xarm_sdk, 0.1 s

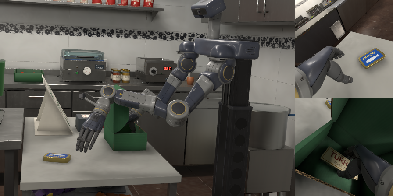R 457 -2 20, 0 0 -100, 100 2 0, 50, tips 15 14 124, 21 78 125, 4 79 125, -13 78 121, -27 83 109. L 689 267 77, 21 -9 -97, -46 -89 -2, 84, tips 15 3 124, 21 -96 126, 4 -96 125, -13 -97 121, -28 -97 106. Base. Camera 899 1911 544, -27 -95 -16, -96 27 5
right.set_servo_cartesian([457.2, -1.7, 19.7, -179.8, -0.1, 91.0])
right.set_gripper_position(439)
right.move_thumb(15.1, 14.1, 124.2)
right.move_index(21.2, 78.4, 125.2)
right.move_middle(4.0, 78.9, 124.7)
right.move_ring(-12.7, 78.5, 121.2)
right.move_little(-27.1, 82.6, 109.1)
left.set_servo_cartesian([689.1, 267.3, 76.7, -179.0, -13.4, -27.3])
left.set_gripper_position(744)
left.move_thumb(15.2, 2.7, 124.3)
left.move_index(20.7, -96.3, 125.6)
left.move_middle(4.1, -96.1, 125.2)
left.move_ring(-12.7, -96.7, 121.4)
left.move_little(-28.2, -97.4, 105.9)
base.move(0.0, 0.0, 0.0)

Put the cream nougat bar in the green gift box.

right.set_servo_cartesian([456.9, -1.8, 19.8, -179.8, -0.1, 91.0])
right.set_gripper_position(309)
right.move_thumb(14.8, 32.7, 121.3)
right.move_index(21.0, 66.0, 123.4)
right.move_middle(5.0, 74.9, 123.7)
right.move_ring(-11.7, 75.5, 121.2)
right.move_little(-27.1, 81.6, 109.1)
left.set_servo_cartesian([695.6, 268.6, 80.2, -179.9, -14.7, -22.6])
left.set_gripper_position(743)
left.move_thumb(15.3, 2.6, 124.3)
left.move_index(20.6, -95.6, 125.5)
left.move_middle(4.2, -96.3, 125.2)
left.move_ring(-12.6, -96.8, 121.3)
left.move_little(-28.1, -97.7, 106.4)
base.move(-0.1, 0.0, 0.0)
